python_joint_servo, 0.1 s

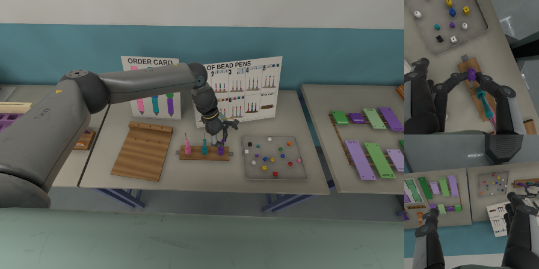R joints 3 141 -2 103 -77 50 17, 392 -502 536, 0 0 -100, 0 100 0, 126, tips 0 -75 145, 23 74 147, 0 74 147, -23 74 147. L joints 74 13 -94 78 -66 5 126, 481 -72 123, -20 -36 -91, -88 47 1, 7, tips 0 14 144, 23 -83 143, 0 -11 145, -23 -83 142. Torso joints 852. Base. Head 2 59. Camera 123 0 763, 52 2 -86, 4 -100 0
right.servo_j([0.044, 2.462, -0.031, 1.789, -1.343, 0.869, 0.289])
right.gripper.move(0.126)
right.move_thumb(0.000, -0.075, 0.145)
right.move_index(0.023, 0.074, 0.147)
right.move_middle(0.000, 0.074, 0.147)
right.move_ring(-0.023, 0.074, 0.147)
left.servo_j([1.283, 0.219, -1.633, 1.370, -1.144, 0.093, 2.203])
left.gripper.move(0.007)
left.move_thumb(0.000, 0.014, 0.144)
left.move_index(0.023, -0.083, 0.143)
left.move_middle(0.000, -0.011, 0.145)
left.move_ring(-0.023, -0.083, 0.142)
torso.move(0.852)
base.move(0.000, 0.000, 0.000)
head.move(0.035, 1.023)

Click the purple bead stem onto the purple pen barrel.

right.servo_j([0.040, 2.462, -0.030, 1.786, -1.342, 0.870, 0.289])
left.servo_j([1.273, 0.213, -1.640, 1.350, -1.137, 0.092, 2.190])
left.gripper.move(0.000)
left.move_thumb(0.000, -0.008, 0.132)
left.move_index(0.023, -0.079, 0.144)
left.move_middle(0.000, 0.021, 0.126)
left.move_ring(-0.023, -0.079, 0.144)
